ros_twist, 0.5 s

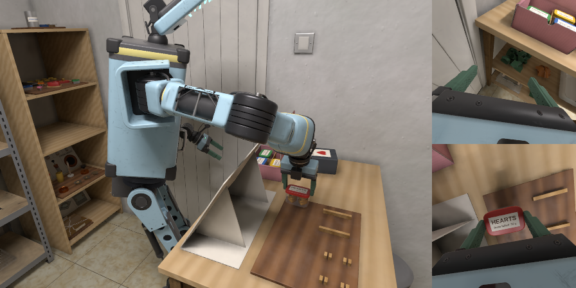R 468 -294 898, 15 17 -97, 77 -63 1, 81. L 281 231 818, 79 -21 -57, -26 -97 0, 110. Base. Camera 66 -1059 1418, 14 91 -39, 99 -16 -3

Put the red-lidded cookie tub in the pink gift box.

right_twist: {linear: {x: 0.006, y: 0.090, z: 0.213}, angular: {x: -0.01, y: 0.03, z: -0.43}}
right_gripper: {position: 0.071}
left_twist: {linear: {x: 0.000, y: 0.000, z: 0.000}, angular: {x: 0.00, y: 0.00, z: 0.00}}
left_gripper: {position: 0.110}
cmd_vel: {linear: {x: 0.000, y: 0.000}, angular: {z: 0.000}}
